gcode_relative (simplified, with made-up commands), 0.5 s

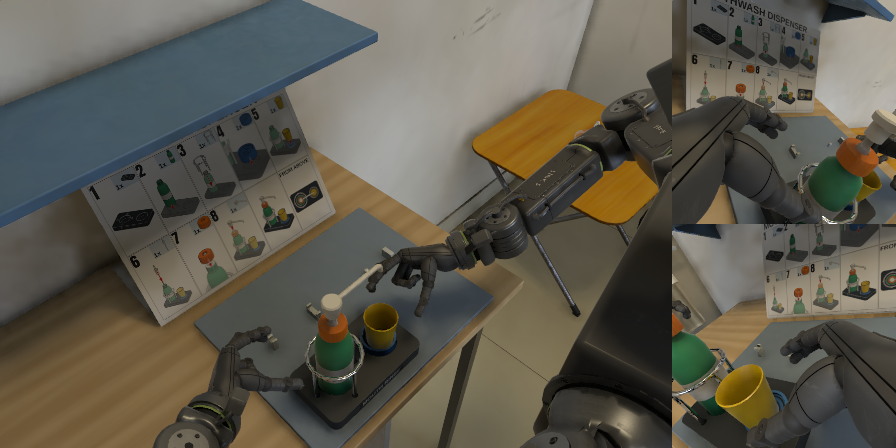R 394 -49 102, -4 88 -48, 100 4 0, 75, tips 12 -4 104, 20 83 106, 5 83 105, -8 34 55, -18 33 50. L 437 173 166, -27 -84 -48, -95 31 0, 78, tips 13 6 104, 20 -84 106, 5 -85 105, -9 -34 56, -18 -32 50. Base. Camera 121 422 800, 46 -55 -70, -78 -62 -3

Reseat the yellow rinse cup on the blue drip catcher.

T1 G91 G1 X-1.2 Y18.0 Z-4.4 A0.0 B0.0 C0.0 S68.1
T1 M100 (thumb) -0.1 4.4 -0.7
T1 M100 (index) 0.0 -3.0 0.0
T1 M100 (middle) 0.0 -4.2 0.0
T2 G91 G1 X0.0 Y0.0 Z0.0 A0.0 B0.0 C0.0 S77.7
